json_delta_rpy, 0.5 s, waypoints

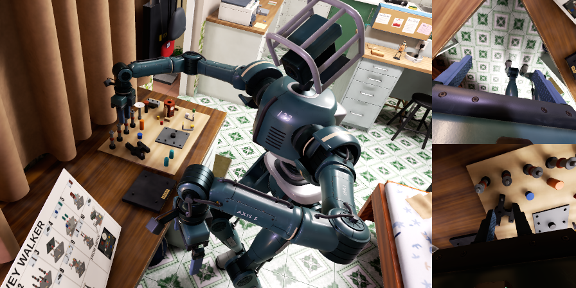R 524 -424 154, -1 1 -100, -64 -77 0, 32. L 496 310 292, 0 0 -100, 0 -100 0, 110. Base. Camera 672 685 930, -37 -69 -62, -92 37 15

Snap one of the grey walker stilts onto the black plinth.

{"right": {"position": {"x": 57.6, "y": 12.4, "z": -24.7}, "rotation": {"roll": -0.3, "pitch": -0.6, "yaw": 0.1}}, "left": {"position": {"x": 0.1, "y": 0.0, "z": 0.1}}, "base": {"forward": 0.0, "left": 0.1, "turn_left": 0.0}}
